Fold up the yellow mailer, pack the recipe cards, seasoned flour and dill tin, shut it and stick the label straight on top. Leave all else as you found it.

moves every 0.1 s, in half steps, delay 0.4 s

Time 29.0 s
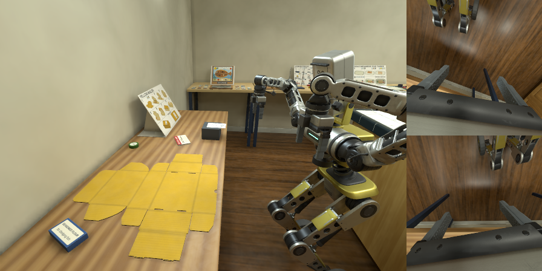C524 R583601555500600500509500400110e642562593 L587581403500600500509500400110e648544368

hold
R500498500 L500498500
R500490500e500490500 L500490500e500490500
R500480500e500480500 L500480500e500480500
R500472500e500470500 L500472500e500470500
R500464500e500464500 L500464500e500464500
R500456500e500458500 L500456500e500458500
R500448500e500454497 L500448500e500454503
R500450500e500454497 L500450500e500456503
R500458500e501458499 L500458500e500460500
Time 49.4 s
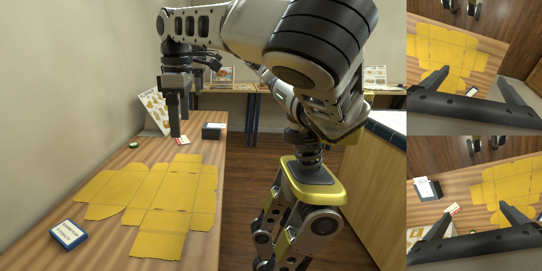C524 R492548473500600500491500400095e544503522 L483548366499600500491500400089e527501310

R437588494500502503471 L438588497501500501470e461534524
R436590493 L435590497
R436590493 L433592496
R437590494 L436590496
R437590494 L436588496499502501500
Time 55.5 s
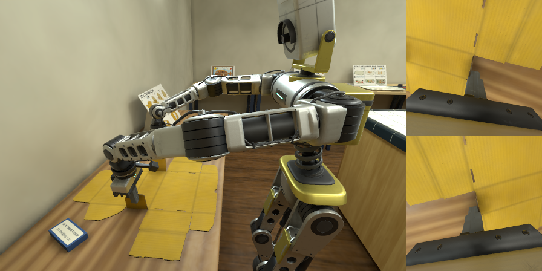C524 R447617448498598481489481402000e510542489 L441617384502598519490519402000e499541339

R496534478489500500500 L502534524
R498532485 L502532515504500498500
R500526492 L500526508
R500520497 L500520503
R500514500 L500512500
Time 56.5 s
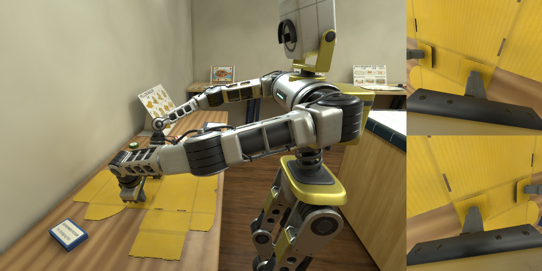C524 R446627436496593462490462408000e510553484 L442627396504593538490538408000e500552344

R532424545521500498540 L523424448479500502540
R556440540513500498540 L546438450486500501540
R569472555510500498539 L554472433490500499538
R567504575510500498500 L551506414492500500500
R565522584508500497500 L548524403492500500500
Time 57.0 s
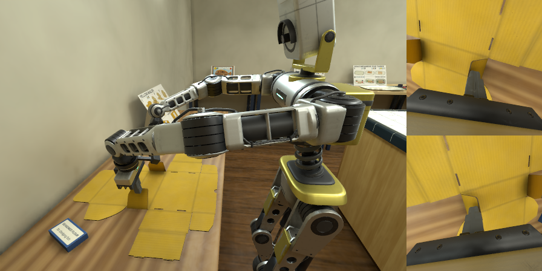C524 R447612442497597477490477403009e510539489 L442612389502597523490523403012e499538340

R566526585508500497500e545488569 L548526403490500499500e542490433
R566528585510500498500 L547526405490502499500
R562536581510498498500 L544534410492502500500
R545560560510500498500 L534560431492500500500e528530461
R529580537510500498500 L521582457490500499500e508544485
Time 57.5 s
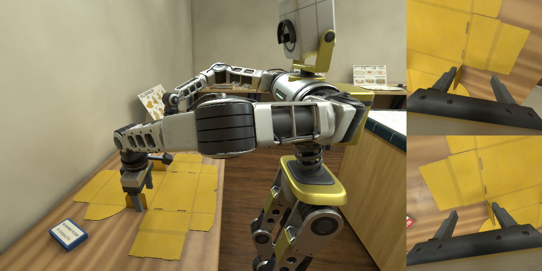C524 R464606459498599487489487401078e519529508 L454606369501599513490513401078e508529320

R514578518 L509578481493500499500
R504560504 L503558497
R501538499 L500536503
R500524497 L499524501
L499512499
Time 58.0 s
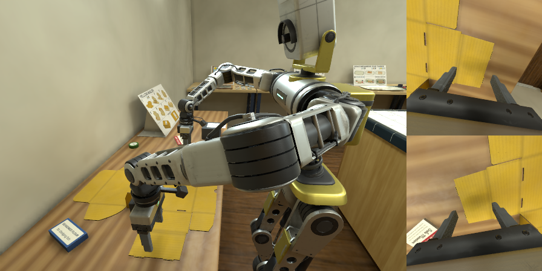C524 R478620477499600496489496401078e528532519 L464620349501600504489504401078e516533308

R499504501
hold
L500502500
hold
hold
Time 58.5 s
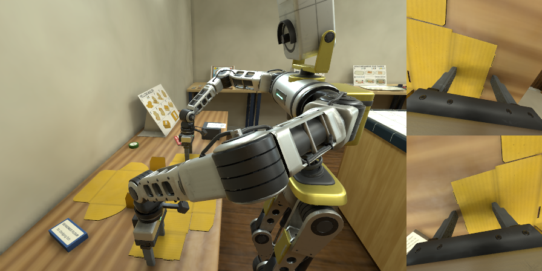C524 R478629477500600497490497401078e526537518 L464630349501600503489503401078e514538310

R498502493 L502502510
R497502486 L502502518
R496502483 L502502521500500500500
R497502486 L502502515
R498502490
L500502506
R500498494506500500500 L500500506494500500500
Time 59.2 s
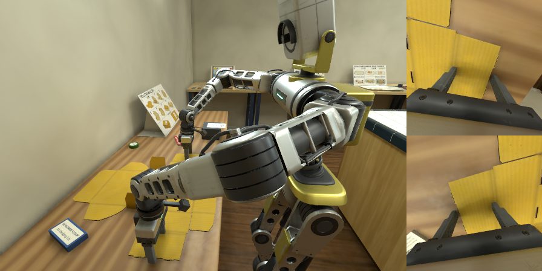C524 R478629476499600497489497401078e525537517 L465629351501600503489503401078e514538310

R500496494514500499496 L500496506486500501496
R500494494522500496500 L502494504477500501500
R498492493528498496500e471498460 L502492507470500503500e476494532
R500490492535498497500e468496452 L500490508465500503500e472496542
R498488490539498495496 L502488510462500503496e468494552
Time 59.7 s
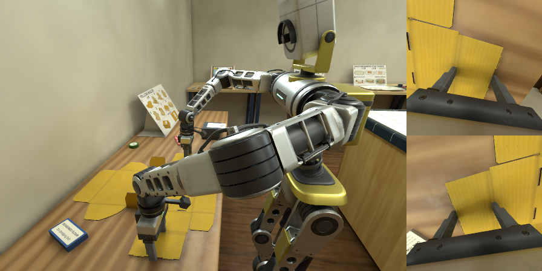C524 R478629475500600502489502401076e523536515 L465629351500600498490498401076e512537312

R500488489539500495500 L500488511459502503500e469496558
R499488486539498495500e467510432 L501488514460502502500e470510559
R498488485542498495500e470526429 L502488515459502503500e472516564
R498490482542498495500 L502490518458502505500
R498492479539498495500 L502492521459502503500
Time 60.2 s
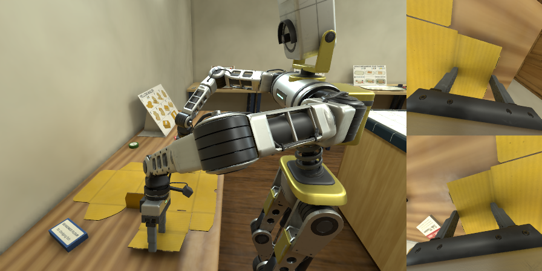C524 R477625475504595532490532406073e516534504 L465625352496595468491467406073e506535321

R498494479537498496500 L502494521463500502500
R498498482525498496500 L502498518475500501500
R498498487513498498511 L502498513487502499511
R500488497 L500488503499502499500
R500480503489498500460 L500476494510500498490
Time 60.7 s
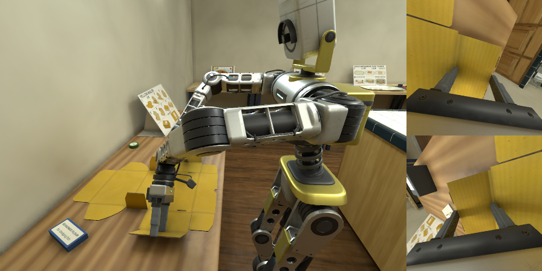C524 R477621472507574566492567426073e508538485 L465621354493574433493433426073e499538339

R505472513479500502460 L504472487521500498460
R509468514472500504460 L509468484530500497460
R513468512468500503460 L511468485532500497460
R512470511466500501460 L509470487532500497471
R512472511468502503488 L509472487532500497500
